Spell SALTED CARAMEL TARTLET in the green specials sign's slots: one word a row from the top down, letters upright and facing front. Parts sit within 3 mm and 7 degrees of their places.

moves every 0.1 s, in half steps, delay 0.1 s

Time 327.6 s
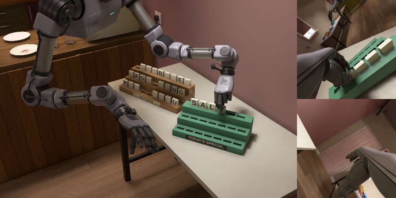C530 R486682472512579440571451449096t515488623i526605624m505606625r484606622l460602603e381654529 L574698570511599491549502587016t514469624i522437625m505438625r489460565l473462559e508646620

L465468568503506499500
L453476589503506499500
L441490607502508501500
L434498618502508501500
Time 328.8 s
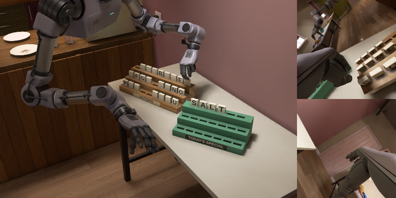C530 R486683473512579440571451449096t515488623i526605624m505606625r484606622l460602603e381654529 L538692635514599495562495578016t514469624i522437625m505438625r489459566l473463559e484628702

L471522548500504500500
L481520535
L491516522
L495508511
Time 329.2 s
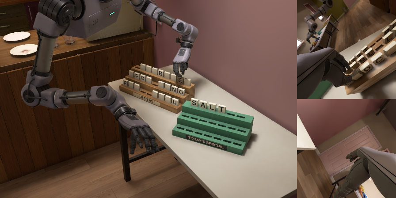C530 R486683473512579440571451449096t515488623i526605624m505606625r484606622l460602603e381654529 L533696644514599495564495577016t514469624i522437625m505438625r489459566l473463559e484618710

L497504503
hold
hold
hold
L502512501
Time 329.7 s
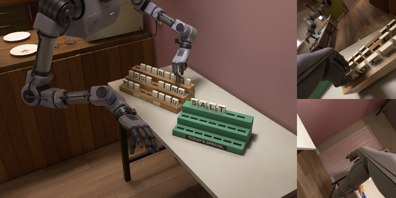C530 R486682473512579440571451449096t515488623i526605624m505606625r484606622l460602603e381654529 L532696645514599495564495577016t514469624i522437625m505438625r489459566l473463559e484618710

L502524501
L501528498
L500524500
L500514500
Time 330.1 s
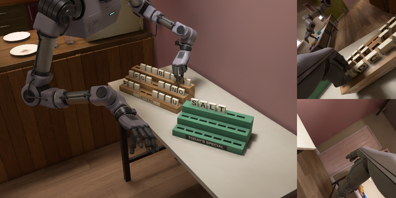C530 R486682472512579440571451449096t515488623i526605624m505606625r484606622l460602603e381654529 L532701645514599495564495577016t514469624i522437625m505438625r489459566l473463559e481625706

L500506500
hold
hold
Lt501496500i500504500m500504500
Lt501495500i499506500m500505500
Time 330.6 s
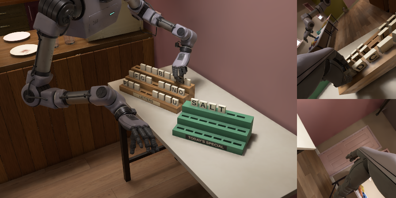C530 R486682473512579440571451449096t515488623i526605624m505606625r484606622l460602603e381654529 L532702645514599495564495577016t514469624i522438626m505438625r489459566l473463559e480626705

Lt500495500i499506500m500506500
Lt500499500m500506500
Lt500495499i500502499m500502499
Lt501490497i500504498m500502498r500500498l500499498
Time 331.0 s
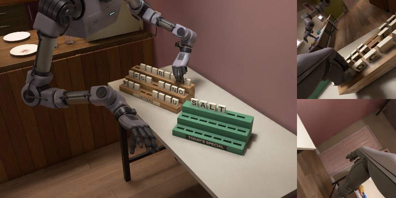C530 R486682473512579440571451449096t515488623i526605624m505606625r484606622l460602603e381654529 L532702645514599495564495577009t515467625i521443626m505443626r489459566l473463559e480625706

Lt501487495m500503497r500500497l500500497
Lt501489496i500505498r500500497
L500494500t501489497i499507498m500506498r500500497l500500498
L500482500r500500497l500500498
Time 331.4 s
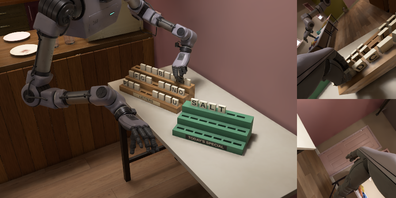C530 R486682473512579440571451449096t515488623i526605624m505606625r484606622l460602603e381654529 L532702645514599495564495577007t515464624i521442625m505442625r489459563l473463557e480625706

L500466500r500500497l500500498
L502450501
L506438492r500499497l500499498
L514434478501500498500
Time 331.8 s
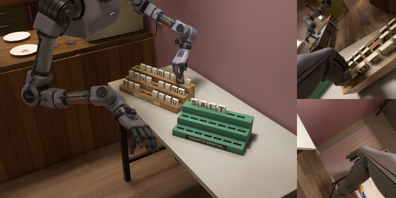C530 R486682473512579440571451449096t515488623i526605624m505606625r484606622l460602603e381654529 L532694645514599495564495577007t515465625i521442626m505442626r489459559l473462554e487612712

L523440456502500496500
L536454435502498494500r500499498l500499498
L546472417501496492500
L553486405502494490500
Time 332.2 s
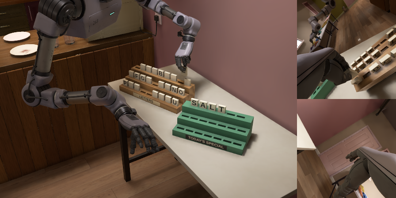C530 R486683473512579440571451449096t515488623i526605624m505606625r484606622l460602603e381654529 L538683635517598497563492577007t515465625i521442626m505442626r488458556l473461552e488624704

L558496399505494489500
L565502389505494489500
L570502378506494487500
L571502374506494487500
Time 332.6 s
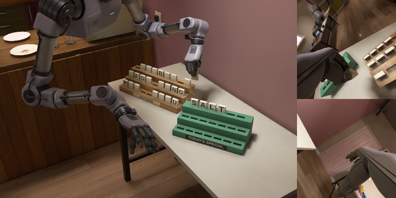C530 R486682472512579440571451449096t515488623i526605624m505606625r484606622l460602603e381654529 L551682614524597499559486579007t515465625i521442626m505442626r488458556l472461551e489652664

L573500370507494488500
L573500370507496488500
L569502375506496485500
L566506380504496485500
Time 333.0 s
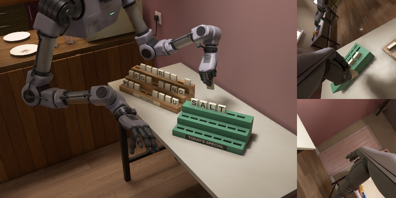C530 R486682472512579440571450449096t515488623i526605624m505606625r484606622l460602603e381654529 L566682588532595504555478581007t515465625i521442626m505442626r488458556l472461551e496653624

L564512386504496486500
L556526404503496488500
L541540429504496491500
L525552456503498493500
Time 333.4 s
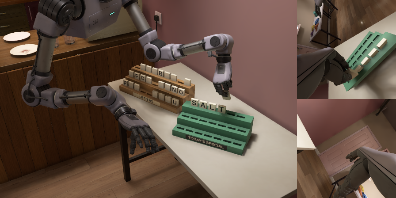C530 R486682472512579440571450449096t515488623i526605624m505606625r484606622l460602603e381654529 L579685567539592507550472582007t515465625i521442626m505442626r488458556l472461551e502645606

L515552476
L506546492
L501534498
L500524500
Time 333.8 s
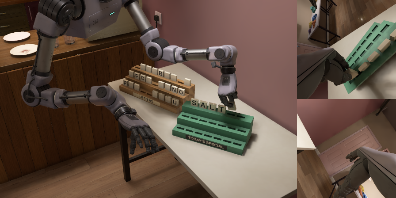C530 R486682473512579440571451449096t515488623i526605624m505606625r484606622l460602603e381654529 L582694562541591509549470582007t515465625i521442626m505442626r488458556l472461551e503643604

L499514502t502489497m500506497r500499500l500499499
hold
hold
L502500501
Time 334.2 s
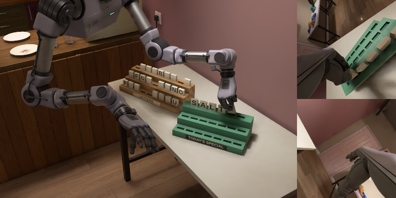C530 R486682473512579440571451449096t515488623i526605624m505606625r484606622l460602603e381654529 L582696562541591508549470582007t515465625i521442626m505443625r488457556l472460550e502643605

hold
L500502500
L498508499503500499500
L496514500
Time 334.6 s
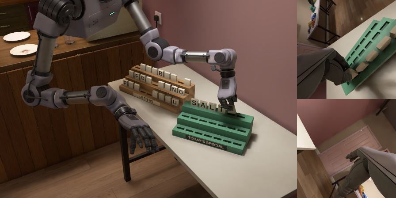C530 R486682473512579440571451449096t515488623i526605624m505606625r484606622l460602603e381654529 L582697562542591508549470582007t515465625i521442626m505443625r488457556l472460550e502643605

L494512499503500499500
L492508499
L494504498499500502500
L498504499497498507500
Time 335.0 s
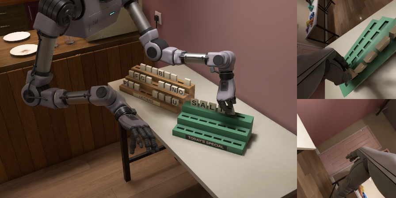C530 R486682473512579440571451449096t515488623i526605624m505606625r484606622l460602603e381654529 L580699562542590510549468581007t515465625i521442626m505443625r488457556l472460550e501644604

L508506506492496518500
L517508507490496528500
L522510509488496534500
L521512507488496532500
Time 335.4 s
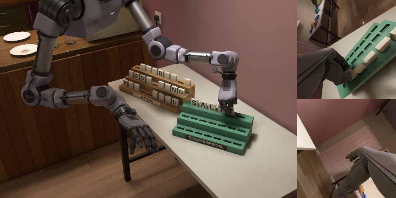C530 R486682473512579440571451449096t515488623i526605624m505606625r484606622l460602603e381654529 L582700563528596506550480584007t515465625i521442626m505443625r488457556l472460550e512638607

L513508506493498521500
hold
hold
hold
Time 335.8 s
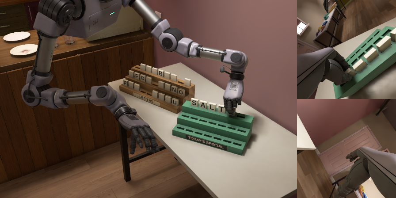C530 R486682472512579440571451449096t515488623i526605624m505606625r484606622l460602603e381654529 L584702563516599502551490585007t515465625i521442626m505443625r488457556l472460550e519633607

Lt501491497i500504498m500504498
Lt500497499i500502499m500501499
Lt500501500i500499500m500499500
hold
